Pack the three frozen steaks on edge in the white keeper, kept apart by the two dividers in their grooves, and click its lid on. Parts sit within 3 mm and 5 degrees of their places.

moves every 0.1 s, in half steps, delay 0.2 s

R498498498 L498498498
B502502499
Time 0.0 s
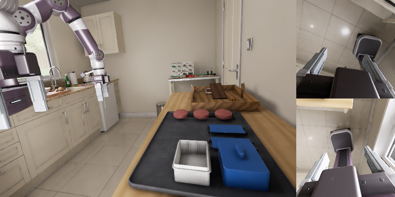C514 R434525334501600500498500400094e390415323 L432547471500600500499500400094e405431446

B507508496
B515515492
B522523487
B528529484
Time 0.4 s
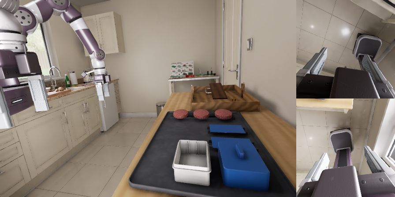C514 R435525334501600500497500400094e391415324 L435547472500600500498500400094e407432447

B534535481
B539540478
B543543476
B546545475
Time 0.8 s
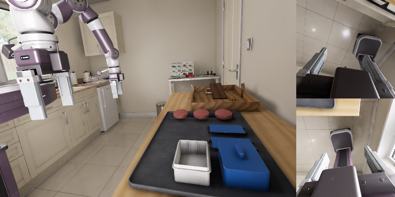C514 R447525344501600500492500400094e402415334 L454547481500600500493500400094e423432456

B546547474
B546547474
B545545475
B543543476
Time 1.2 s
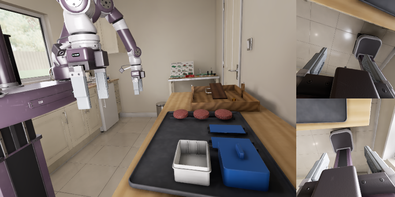C514 R467525356500600500484500401094e419415350 L485548493499600500485500401094e450432470

B538539478
B534535481
B529530484
B522523487
